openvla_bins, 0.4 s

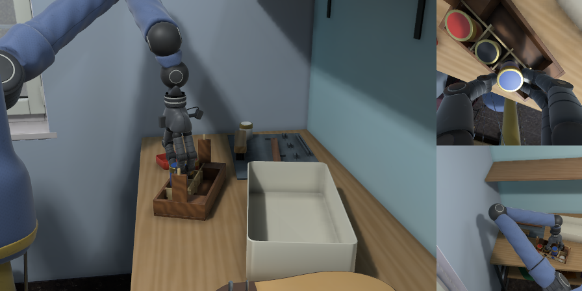R -116 57 1327, 0 94 34, 50 29 -81, 44, tips 0 -34 176, 15 33 178, -15 32 178. Base. Camera 616, -1 -94 -34

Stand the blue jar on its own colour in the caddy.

129 150 136 128 128 128 48 128 128 128 128 128 128 128 128 128 128 128 128
